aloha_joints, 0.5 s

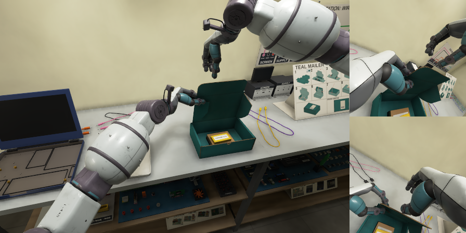R joints 140 18 -77 77 68 -91 58, 884 42 327, 0 -1 -100, 100 -2 0, 51, tips 21 21 153, 30 92 154, 6 92 154. L joints 103 52 -59 99 98 -30 58, 855 91 207, -1 -94 -33, -100 1 -1, 2, tips 25 -44 151, 31 -65 153, 7 -69 153. Torso joints 285. Base. Camera 249 325 586, 80 -16 -58, -21 -98 -2
[1.790, 0.904, -1.037, 1.725, 1.702, -0.531, 1.007, 0.02, 0.025, -0.044, 0.151, 0.031, -0.065, 0.153, 0.007, -0.069, 0.153, 2.448, 0.314, -1.351, 1.344, 1.179, -1.589, 1.004, 0.43, 0.021, 0.021, 0.153, 0.030, 0.092, 0.154, 0.006, 0.092, 0.154, 0.285, 0.000, 0.000, 0.000]

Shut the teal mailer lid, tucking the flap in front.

[1.785, 0.900, -1.045, 1.716, 1.699, -0.536, 1.003, 0.00, 0.025, -0.068, 0.141, 0.029, -0.049, 0.145, 0.007, -0.060, 0.149, 2.425, 0.331, -1.374, 1.412, 1.160, -1.573, 1.061, 0.42, 0.021, 0.023, 0.153, 0.030, 0.093, 0.154, 0.006, 0.093, 0.154, 0.283, 0.000, 0.000, 0.000]
